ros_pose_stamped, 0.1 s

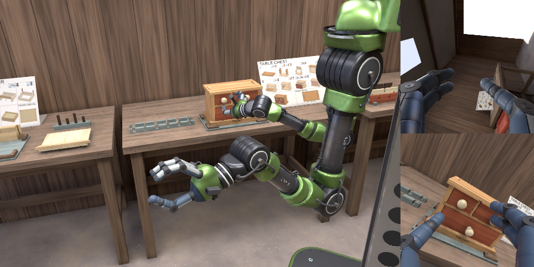R 600 -225 992, 66 -75 0, -61 -53 59, 70, tips 0 -44 146, 12 43 147, -12 43 147. L 390 665 1114, 56 79 25, 15 21 -97, 40, tips 0 29 145, 12 -28 147, -12 -28 147. Base. Camera 28 1109 1489, 45 -79 -41, -88 -47 -5
right_pose: {position: {x: 0.6000, y: -0.2254, z: 0.9918}, orientation: {x: 0.703, y: -0.080, z: 0.521, w: 0.477}}
right_gripper: {position: 0.0698}
right_thumb: {thumb_x: 0.0000, thumb_y: -0.0442, thumb_z: 0.1459}
right_index: {index_x: 0.0115, index_y: 0.0427, index_z: 0.1468}
right_middle: {middle_x: -0.0115, middle_y: 0.0428, middle_z: 0.1467}
left_pose: {position: {x: 0.3896, y: 0.6646, z: 1.1136}, orientation: {x: -0.582, y: 0.184, z: -0.239, w: 0.755}}
left_gripper: {position: 0.0400}
left_thumb: {thumb_x: 0.0000, thumb_y: 0.0290, thumb_z: 0.1455}
left_index: {index_x: 0.0115, index_y: -0.0282, index_z: 0.1470}
left_middle: {middle_x: -0.0115, middle_y: -0.0280, middle_z: 0.1468}
base: {forward: 0.0000, left: 0.0000, turn_left: 0.000}

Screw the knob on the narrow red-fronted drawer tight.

right_pose: {position: {x: 0.5964, y: -0.2213, z: 0.9943}, orientation: {x: 0.703, y: -0.081, z: 0.521, w: 0.478}}
right_gripper: {position: 0.0702}
right_thumb: {thumb_x: 0.0000, thumb_y: -0.0445, thumb_z: 0.1459}
right_index: {index_x: 0.0115, index_y: 0.0430, index_z: 0.1468}
right_middle: {middle_x: -0.0115, middle_y: 0.0432, middle_z: 0.1467}
left_pose: {position: {x: 0.3896, y: 0.6645, z: 1.1137}, orientation: {x: -0.582, y: 0.184, z: -0.239, w: 0.755}}
left_index: {index_x: 0.0115, index_y: -0.0283, index_z: 0.1469}
left_middle: {middle_x: -0.0115, middle_y: -0.0281, middle_z: 0.1467}
base: {forward: -0.0001, left: 0.0001, turn_left: 0.000}
